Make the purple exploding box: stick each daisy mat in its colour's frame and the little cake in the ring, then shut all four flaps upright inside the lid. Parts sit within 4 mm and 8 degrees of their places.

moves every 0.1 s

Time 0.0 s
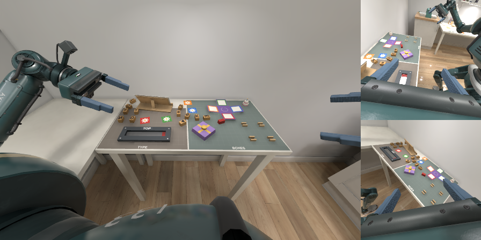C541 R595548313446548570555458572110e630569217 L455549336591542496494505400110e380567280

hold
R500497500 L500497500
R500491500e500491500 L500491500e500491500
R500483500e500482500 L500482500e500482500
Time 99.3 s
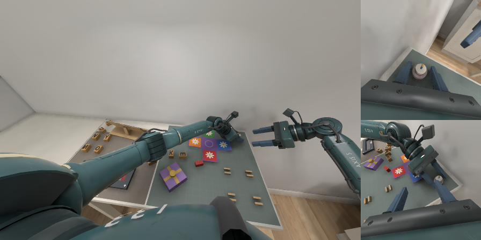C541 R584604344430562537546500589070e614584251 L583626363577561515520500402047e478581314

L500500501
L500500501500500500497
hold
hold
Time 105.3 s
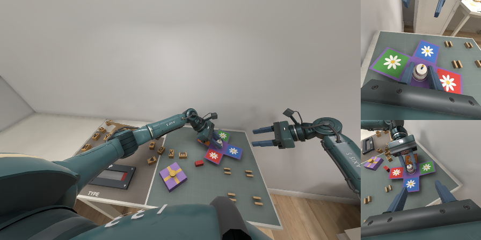C541 R584604344430562537546500589070e614584251 L553623347573561470462500408034e451584319

L502510499
L500507500
L500503500
hold
hold
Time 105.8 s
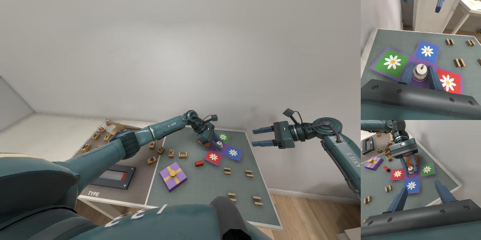C541 R584604344430562537546500589070e614584251 L553626347573561469461500408034e453584319

hold
R493498507497501500496 L500501500
R486498515494501500500 L500502500500500500513
R479505522492501500500
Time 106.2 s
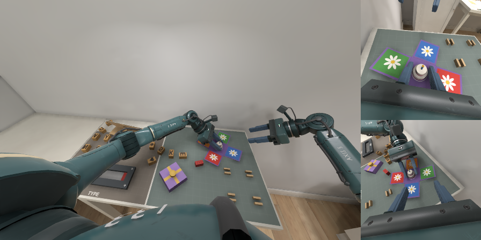C541 R580603348430563534547505588066e612583255 L553626347573561469461500408044e453585319

R475514526492502500500
R473518528492502500500
R474518528492502500500 L498499501
R475517527493502500500 L490497505
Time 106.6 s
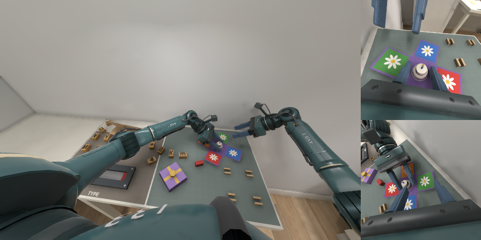C541 R569611361431567527549517585066e602580269 L552626347573561469461500408047e453585319

R478517523494502500500 L481495509500501501460
R484519516494501500500 L478497511501505502460
R492520510495501500500 L481501512502508503460
R497513505 L492504507501506502461
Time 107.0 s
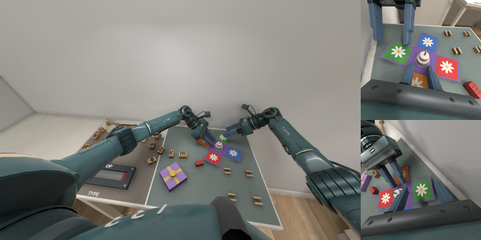C541 R563619367430568522550524583066e592576280 L544625352569564465455500411025e451582320

L501506500500503501500
L502506498
L501506499
hold
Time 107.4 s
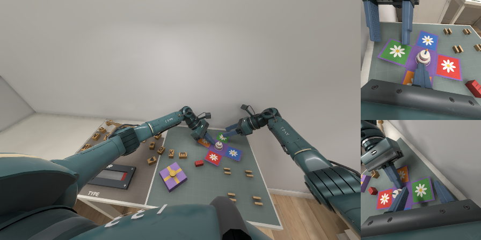C541 R562619367431568523551524583066e591576281 L545627352568564464453500412000e453582321

hold
hold
R499508499500501500500
R498513497500502500500
R498510496
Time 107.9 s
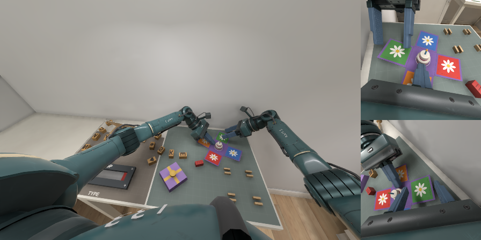C541 R562622366431568524552524582066e591578279 L545627352568564464453500412000e453582321

R498504495
R497499494
R496495494
R494490492
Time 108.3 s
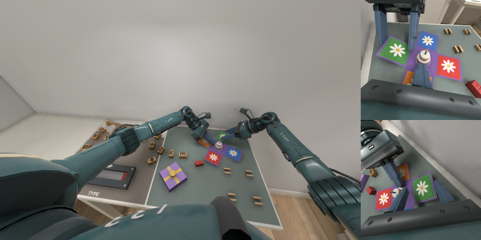C541 R561622364431569524552523582066e593581276 L545627352568564464453500412000e453582321

R492485489
R490482485
R488481482
R487482480499500501500
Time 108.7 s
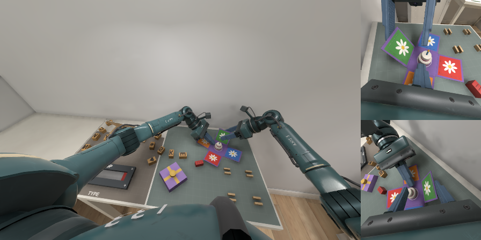C541 R557615358432569524553523582066e599583270 L545627352568564464453500412000e453582321

R487486479e508508485
R487491480e505509486
R488496482
R489502484
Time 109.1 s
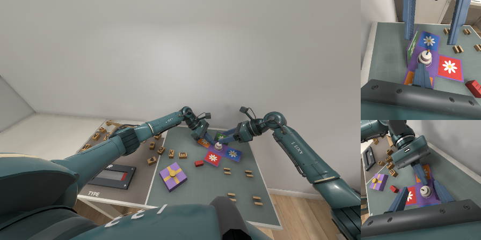C541 R551611349431569524553524582066e602587264 L545627352568564464453500412000e453582321

R491505486
R495499492
R499490498
R501483501
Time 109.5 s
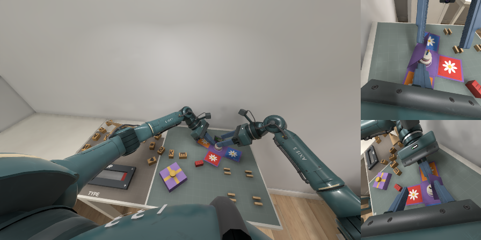C541 R549610345431569524553524582066e603588261 L545627352568564464453500412000e453582320

R501482502
R501488501
hold
hold
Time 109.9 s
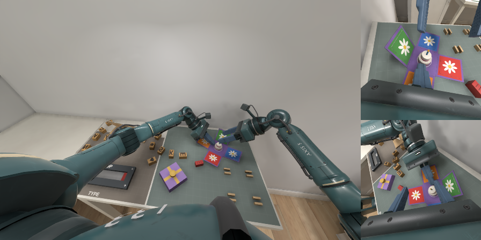C541 R549604346431569524552524582066e604586262 L545627352568564464453500412000e453582321

hold
hold
hold
R492503489506500496500
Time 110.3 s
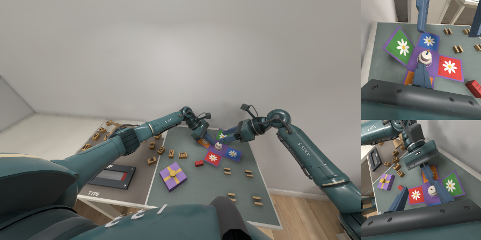C541 R549604346431569524552524582066e604586262 L545627352568564464453500412000e453582320

R484507477512500492500
R481508471514500491500
R481508472514501492500
R485514478514501492500
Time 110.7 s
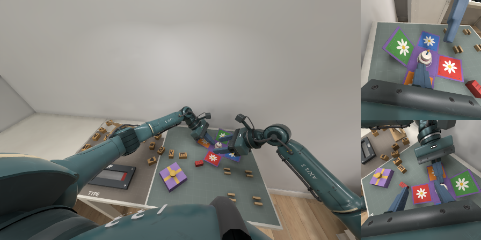C541 R542608335441571538555501584066e608591251 L545627352568564464453500412000e453582320

R490521485514500491500
R495525493513500492500
R498526499511500493500
R500517500507500496500e495509489
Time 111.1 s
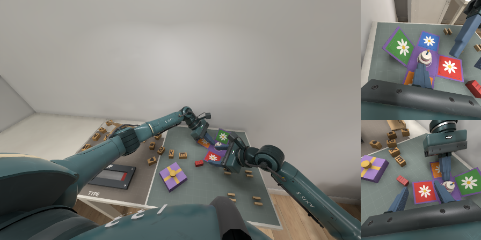C541 R539616331449569551554480582066e608596242 L545627352568564464453500412000e453582321

R501506500502500499500
hold
hold
hold
R500500501
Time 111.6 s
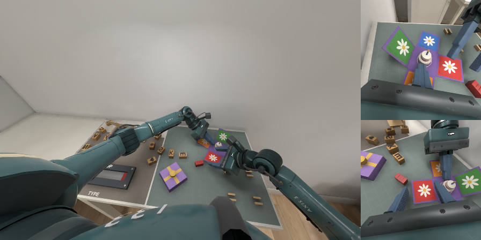C541 R539619331450568553554476581066e607597240 L545627352568564464453500412000e453582321

hold
R501500501
hold
hold
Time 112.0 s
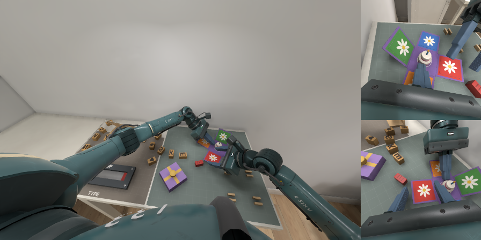C541 R539619331450568553554476581066e607597240 L545627352568564464453500412000e453582321

hold
R502509502
R504516503
R504512504
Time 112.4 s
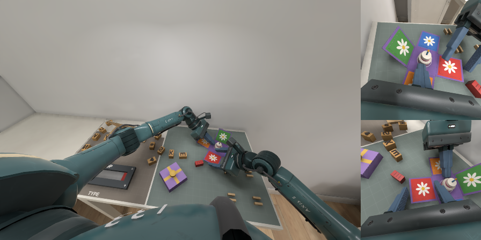C541 R540623332450569553554476581066e607597240 L545627352568564464453500412000e453582320

R504505505
R504499506
R505495507
R506490509
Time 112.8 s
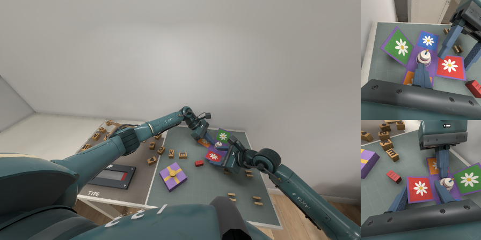C541 R542622334450568553553476581066e607597241 L545627352568564464453500412000e453582321

R508487512
R510484515
R511482518
R512482520
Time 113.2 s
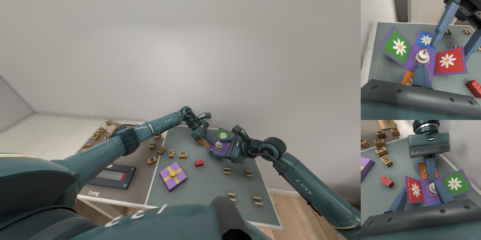C541 R547615341450568553554476581066e608593246 L545627352568564464453500412000e453582321

R513485521
R514491520
R513497519
R512503517
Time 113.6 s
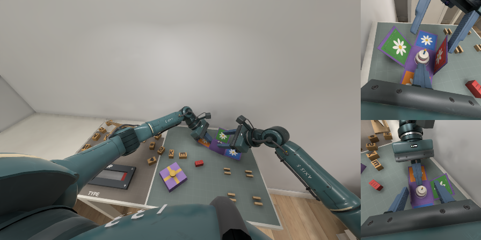C541 R552611349450568553554476581066e608590252 L545627352568564464453500412000e453582321

R509505515
R505499509
R502490503
R500483499
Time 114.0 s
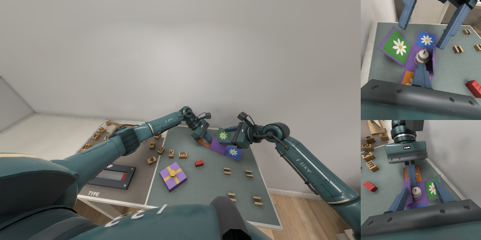C541 R554609353450568553554476581066e607589255 L545627352568564464453500412000e453582320

R500481498
R500488499
R500497500500500499500
hold
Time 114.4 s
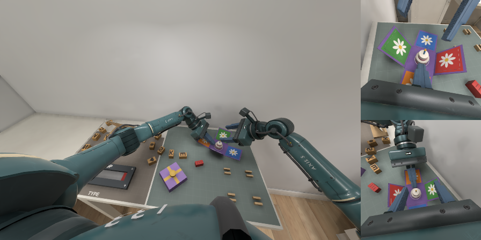C541 R554605352451569554553475581066e609587256 L545627352568564464453500412000e453582320

hold
hold
hold
R511503492494501497460 L499497500
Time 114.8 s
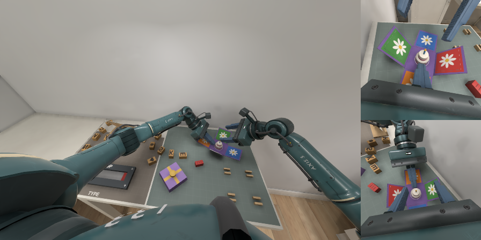C541 R554605352451570553553476581065e609587256 L545627352568564464453500412000e453582320

R523507484489501493460 L498492501501500502500
R527512482487501491460 L492490505504500507500
R526516482487501491460 L483493509507501513500
R525517482487501491460 L478495512509502516500
